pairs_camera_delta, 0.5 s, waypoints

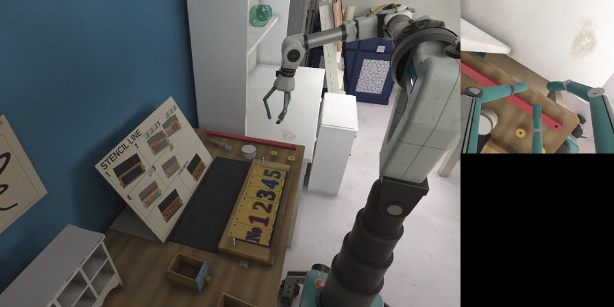R 200 -154 1242, -11 77 63, 95 27 -17, 38, tips 0 -26 200, 22 12 200, -22 12 199. Base. Camera 716, -2 -80 -60

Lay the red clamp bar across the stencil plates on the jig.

position x=-30 y=+25 z=-29 rotation rx=-0.4 ry=-24.1 rz=-18.5 grip=-1 thumb thumb_x=+0 thumb_y=+0 thumb_z=+0 index index_x=+0 index_y=+0 index_z=+0 middle middle_x=+0 middle_y=+0 middle_z=+0 | base forward=+0 left=+0 turn_left=+0.0
